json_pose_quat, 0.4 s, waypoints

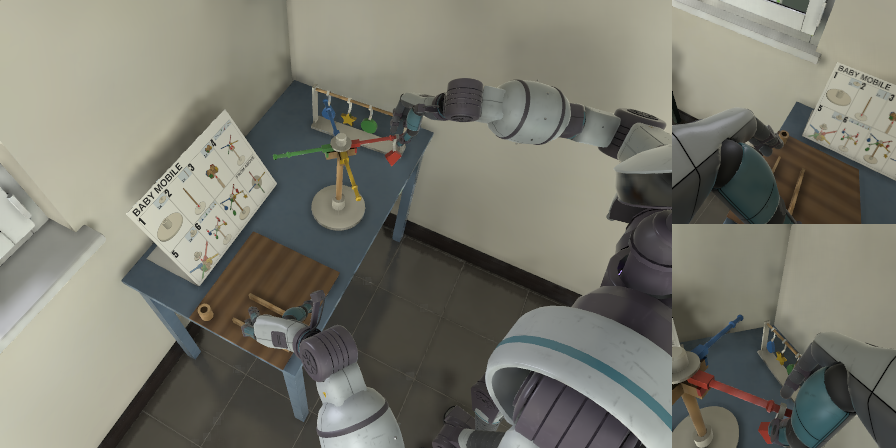R 666 -290 293, 18 28 -94, 84 -55 -1, 17, tips 22 32 153, 23 84 155, 9 54 92. L 547 262 222, 43 -54 -72, -63 -75 19, 119, tips 21 14 152, 30 -130 154, 6 -130 154. Base. Camera 172 507 1251, 36 -41 -84, -73 -68 2
{"right": {"position": [0.666, -0.290, 0.293], "rotation": [0.083, -0.867, -0.468, -0.147], "gripper": 0.017, "thumb": [0.022, 0.032, 0.153], "index": [0.023, 0.084, 0.155], "middle": [0.009, 0.054, 0.092]}, "left": {"position": [0.547, 0.262, 0.222], "rotation": [0.206, 0.883, -0.284, 0.311], "gripper": 0.119, "thumb": [0.021, 0.014, 0.152], "index": [0.030, -0.130, 0.154], "middle": [0.006, -0.130, 0.154]}, "base": [0.000, 0.000, 0.000]}

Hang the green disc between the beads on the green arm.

{"right": {"position": [0.675, -0.298, 0.329], "rotation": [0.074, -0.875, -0.454, -0.150]}, "left": {"thumb": [0.021, 0.013, 0.152]}}
